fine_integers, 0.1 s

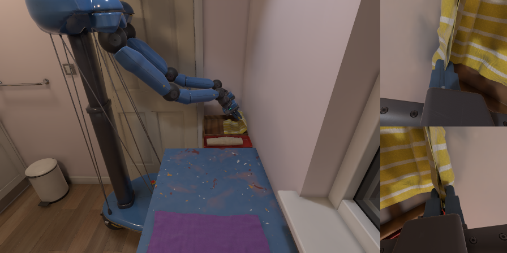R 735 -41 906, 63 -2 -77, 76 -16 63, 10. L 762 92 907, 59 -23 -77, -76 16 -63, 2. Base. Camera 267 -1157 1504, 11 87 -48, 99 -15 -5
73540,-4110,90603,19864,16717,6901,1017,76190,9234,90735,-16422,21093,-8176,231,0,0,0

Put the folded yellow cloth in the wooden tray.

72245,-3803,89992,19853,16722,6901,728,74888,9530,90175,-16416,21090,-8189,312,8,6,2
